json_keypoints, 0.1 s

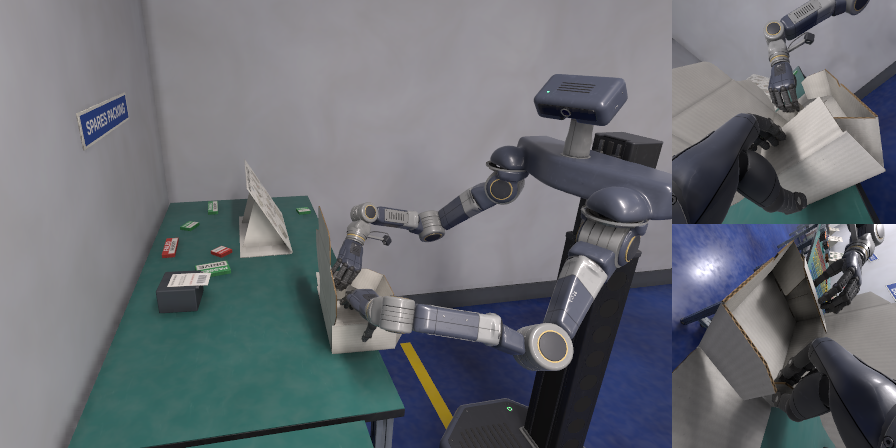R 604 -172 873, 48 -2 -88, 10 99 3, 2, tips 14 34 124, 20 50 125, 5 52 124, -12 53 120, -29 50 109. L 604 66 908, 16 -41 -90, -3 91 -42, 76, tips 15 -1 124, 21 -93 125, 4 -92 125, -12 -93 121, -28 -94 107. Base. Camera 863 977 1552, -19 -91 -38, -98 20 1
{"right": {"points": [547.0, -169.2, 979.0, 603.0, -182.3, 873.1, 605.2, -160.8, 873.8], "thumb": [14.4, 34.5, 123.8], "index": [20.3, 50.5, 125.0], "middle": [4.7, 51.7, 124.1], "ring": [-12.2, 52.8, 120.4], "little": [-28.6, 50.0, 108.9]}, "left": {"points": [585.0, 115.9, 1015.8, 602.8, 109.9, 887.8, 605.7, 22.8, 928.5], "thumb": [14.8, -1.2, 124.3], "index": [20.8, -93.0, 125.2], "middle": [4.1, -91.8, 125.1], "ring": [-12.2, -93.3, 121.3], "little": [-27.6, -94.2, 107.4]}, "base": [0.0, 0.0, 0.000]}

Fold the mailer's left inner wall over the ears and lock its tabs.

{"right": {"points": [548.2, -169.7, 977.5, 603.1, -186.0, 871.1, 606.0, -157.8, 872.0], "thumb": [15.3, 32.3, 123.9], "index": [21.3, 55.5, 125.0], "middle": [4.7, 56.7, 124.1], "ring": [-12.2, 57.8, 120.4], "little": [-28.6, 54.0, 108.9]}, "left": {"points": [585.4, 110.8, 1010.8, 602.2, 107.0, 882.8, 605.3, 19.3, 921.7], "thumb": [14.6, -0.8, 123.9], "index": [20.8, -91.0, 125.2], "middle": [4.4, -92.2, 125.6], "ring": [-12.1, -93.1, 121.3], "little": [-27.7, -93.8, 107.6]}, "base": [0.0, 0.1, 0.000]}
